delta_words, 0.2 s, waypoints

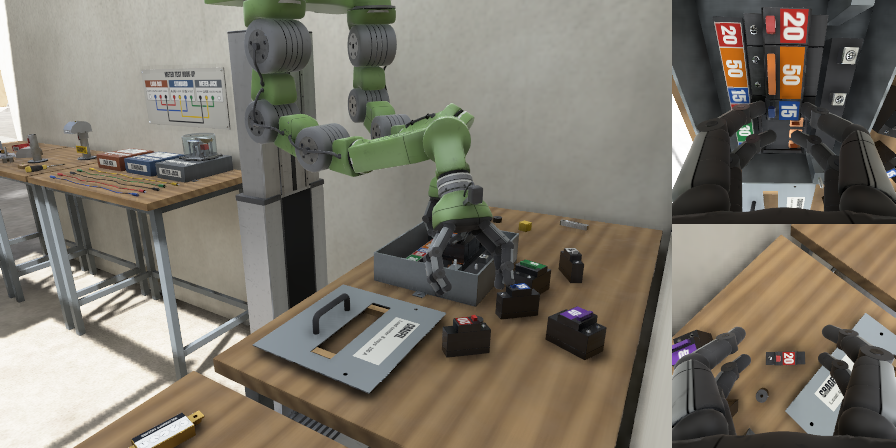R 208 348 712, 8 82 -56, -99 0 -13, 85, tips 19 -50 146, 18 51 146, -18 50 147, -18 -50 147. L 246 398 1058, 0 100 -1, 81 -1 -58, 36, tips 18 25 147, 18 -27 147, -18 -16 144, -18 17 145. Base. Camera 485, -1 32 95, 100 4 0

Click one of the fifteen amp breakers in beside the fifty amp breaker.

R right 0 open 1t500500501i500500501m500500500r500500500 L down 8 close 15t500496499i500506499m500496501r500504501 B500500500
